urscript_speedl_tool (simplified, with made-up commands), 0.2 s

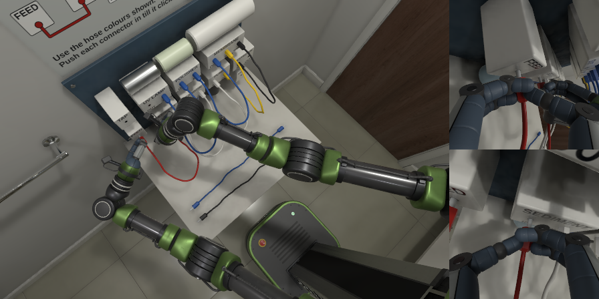R -192 789 323, -32 81 50, 53 -28 80, 0, tips 0 -9 130, 12 -2 128, -12 14 131. L -262 787 266, 20 27 94, 54 -83 12, 0, tips 0 8 129, 12 2 128, -12 -15 132. Base. Camera 991, 2 96 29, 100 -2 0

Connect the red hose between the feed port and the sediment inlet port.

right: speedl(in_tool([0.010, 0.004, 0.007, 0.00, 0.00, 0.00]), a=5)
right: rq_move(255)
right: set_thumb([0.000, 0.000, 0.000])
right: set_index([0.000, 0.000, 0.000])
right: set_middle([0.000, 0.000, 0.000])
left: speedl(in_tool([0.000, 0.000, 0.000, 0.00, 0.00, 0.00]), a=5)
left: rq_move(255)
left: set_thumb([0.000, 0.000, 0.000])
left: set_index([0.000, 0.000, 0.000])
left: set_middle([0.000, 0.000, 0.000])
set_base([-0.002, 0.000, 0.00])
